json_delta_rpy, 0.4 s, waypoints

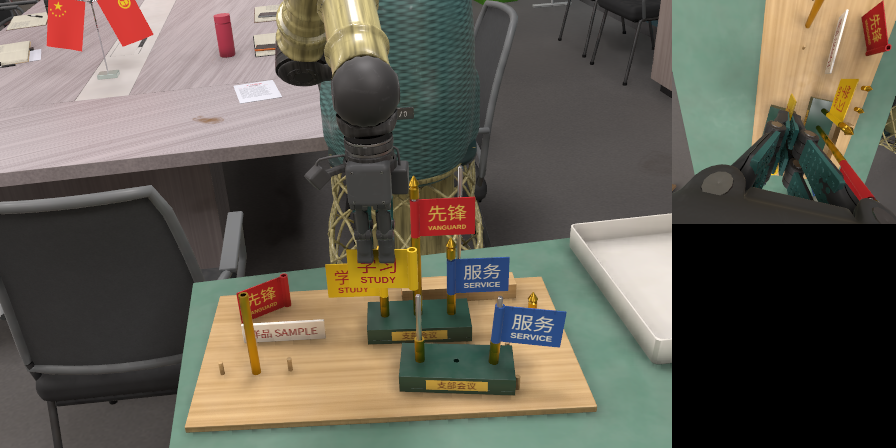R 881 -43 245, -1 0 -100, -100 8 1, 1. Base. Camera 1744 -5 765, -87 -9 -48, -6 99 -8

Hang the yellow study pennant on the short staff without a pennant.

{"arm": {"position": {"x": 0.0, "y": -0.3, "z": -7.9}, "rotation": {"roll": 0.0, "pitch": 0.0, "yaw": 0.2}, "grip": 0.00}}
